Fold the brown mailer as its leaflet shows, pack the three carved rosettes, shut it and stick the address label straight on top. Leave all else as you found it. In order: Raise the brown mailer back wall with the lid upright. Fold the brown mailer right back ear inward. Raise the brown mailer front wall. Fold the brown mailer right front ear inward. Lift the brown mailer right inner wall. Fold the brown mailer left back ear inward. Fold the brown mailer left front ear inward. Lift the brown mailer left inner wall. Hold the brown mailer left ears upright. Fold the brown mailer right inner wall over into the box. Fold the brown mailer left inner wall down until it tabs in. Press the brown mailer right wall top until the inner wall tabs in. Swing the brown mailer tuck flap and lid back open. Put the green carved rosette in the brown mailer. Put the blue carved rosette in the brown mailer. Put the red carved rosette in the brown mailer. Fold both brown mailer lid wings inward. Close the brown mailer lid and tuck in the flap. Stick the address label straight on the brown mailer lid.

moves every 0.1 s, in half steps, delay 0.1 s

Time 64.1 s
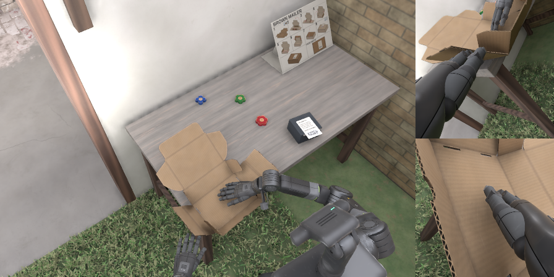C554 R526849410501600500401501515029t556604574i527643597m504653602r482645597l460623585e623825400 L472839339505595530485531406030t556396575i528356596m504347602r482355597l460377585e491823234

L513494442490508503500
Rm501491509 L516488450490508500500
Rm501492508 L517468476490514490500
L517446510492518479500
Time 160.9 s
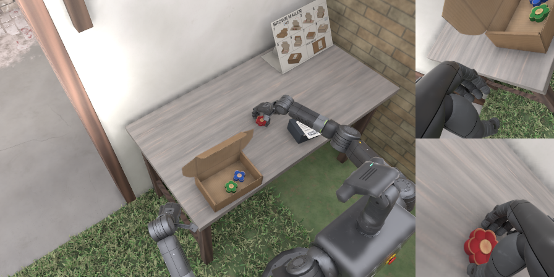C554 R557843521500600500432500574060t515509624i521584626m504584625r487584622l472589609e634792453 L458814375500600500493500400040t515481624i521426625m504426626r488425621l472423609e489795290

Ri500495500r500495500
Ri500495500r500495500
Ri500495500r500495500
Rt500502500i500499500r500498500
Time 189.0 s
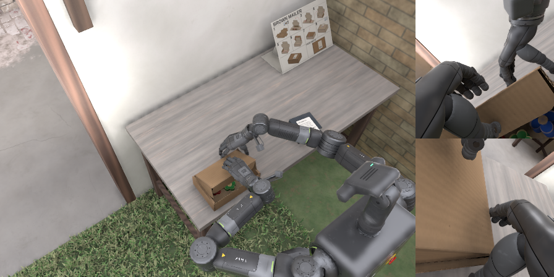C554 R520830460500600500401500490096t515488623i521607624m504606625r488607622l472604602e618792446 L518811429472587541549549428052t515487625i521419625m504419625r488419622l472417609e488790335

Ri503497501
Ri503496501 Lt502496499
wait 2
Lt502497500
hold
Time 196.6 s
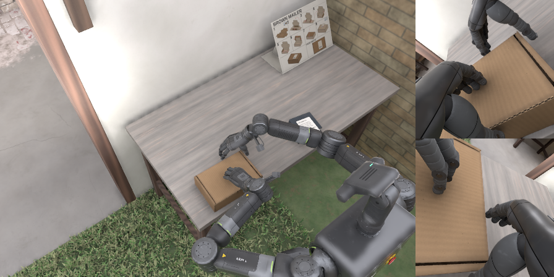C554 R520830460500600500401500488096t515488623i521606624m504606625r488607622l472604602e617792446 L522827423487598518556522420078t515500624i521407625m504407625r487407622l472405607e490794336

R500456497501500502500e487486472 L503462498500500500500e535534487
R502444499e486474466 L500446497m500499499e545530487
R502442499e483466466 L502442499m500497499e549524492
R502450499e482466468 L500450500e550520494
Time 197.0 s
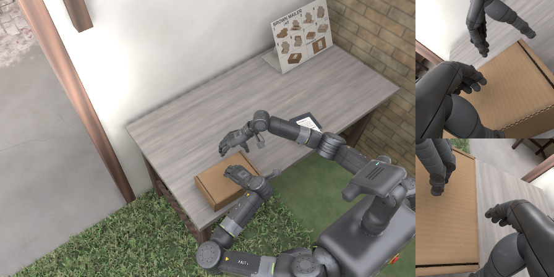C554 R520821460499600501401499488096t515488623i521606624m504606625r488607622l472604602e615787440 L522819423487598518556522420077t515500624i521407625m504409626r487407622l472405607e497800333

R502464499e485468469 L500462500e553518494
R502480499499500498500e485476469 L502480499499500498500e553522492
R502496499e489492478 L502494499e543526494
hold
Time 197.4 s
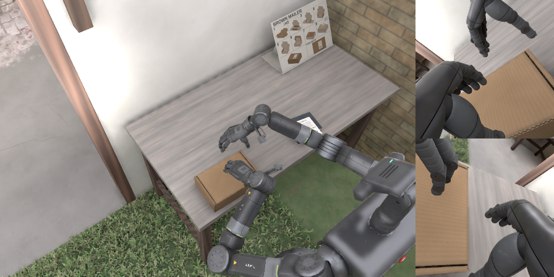C554 R520814460500600500401500488096t515488623i521606624m504606625r488607622l472604602e612783434 L522813423489598517556520420078t515500624i521407625m504407625r487407622l472405607e507804332

L500500500
hold
hold
hold
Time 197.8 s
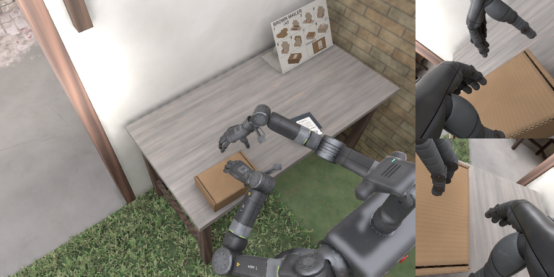C554 R520815460500600500401500488096t515488623i521606624m504606625r488607622l472604602e612783434 L522813423489598517556520420078t515500624i521407625m504407625r487407622l472405607e508805332

R531494502506510508500t500509501i500492501m500496500r500497500l500498501 L513496491496512501500
R562490505510520517500t500514501i500487501m500491500r500491500l500494503 L527494483493524500500
R588490506513526522500t500516501i500485501m500488500r500488500l500492504 L537492479490534497500
R600488505514530527500t500514500i500487500m500488500r500488500 L543494477488540497500
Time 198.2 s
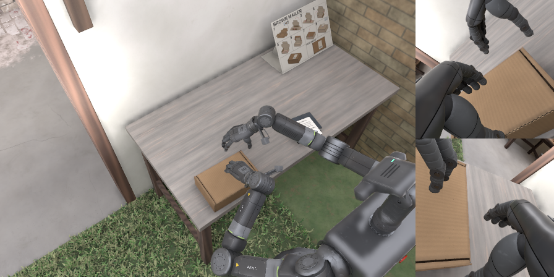C554 R527814461493600505400493497083t515499624i521595625m504600625r488600622l472600604e626794437 L525813421490598515547518414078t515500624i521407625m504407625r488407622l472405607e506804331

R611490504515534528500t500514500i500487500m500488500r500488500l501495502 L546496475488544497500
R621496504518536532500t500513500i500488500m500488500r500488500l501493503 L549500472486548498500
R622498506518536532500t500513500i500488500m500488500r500488500l500488503 L551502471485550496500
R621504504519536530500t500511500i500488500m500488500r500488500l500485502 L549506472485550496500
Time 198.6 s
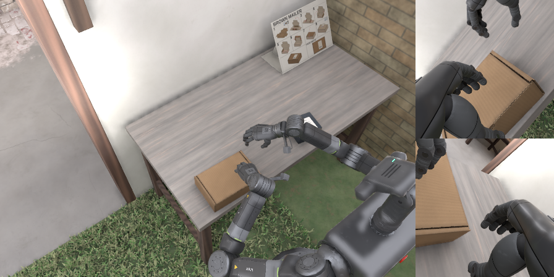C554 R548813463476595520406472518051t515516624i521579625m504584625r488584622l473592608e655808434 L534812416496600508519508402078t515500624i521407625m504407625r488407622l472405607e504802328

R620506506519536530500t500509500i500489500m500488500r500488500l500488500 L546508475487546495500
R617510505519536530500t500506500i500495500m500488500r500488500l500490499 L530506484490530497500
R618510507518538532500t500501500i500497500m500495500r500495500l500490500
R618514507519538533500r500496500l500495500e594550367
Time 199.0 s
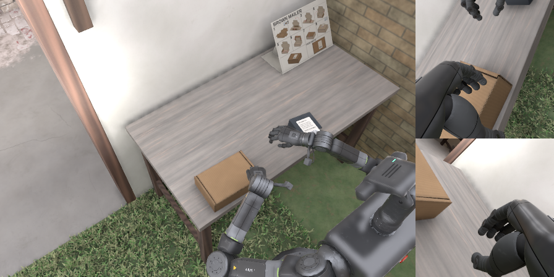C554 R568813464464586536418453533028t515526624i521567625m504570625r488571622l472576609e675816423 L542814412499600501493501400078t515500624i521407625m504407625r488407622l472405607e503801328

R618518507520538532500t501506498i500495499m500499499l500496500
R616524508519538530500t500501500i500499500m500498500
R616528508519540530500t500505499i500497499
R615530509519540530500t501513497i500494498m500496499
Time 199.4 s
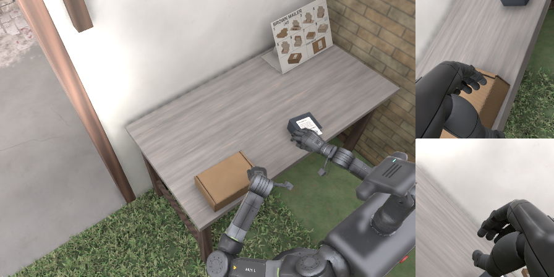C554 R594816467458569558445429544023t515528624i521564625m504567625r488567622l472569609e692826386 L542814412499600500492500400078t515500624i521407625m504407625r488407622l472405607e503801328

R615536509519540530500t500501500i500501500m500499500
R610542513519538530500t500495501i500504501
R598546516517536527500 L500500500
R557542528511524519500t500495501
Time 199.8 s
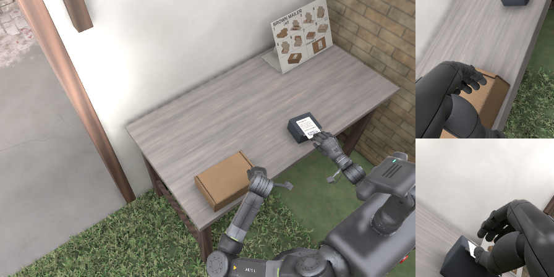C554 R616821469462552577473414544020t515530623i521565625m504566625r488567622l472569609e680830355 L542814412499600500493500400078t515500624i521407625m504407625r488407622l472405607e503801328

R515534538504512509500
R494520533
hold
hold
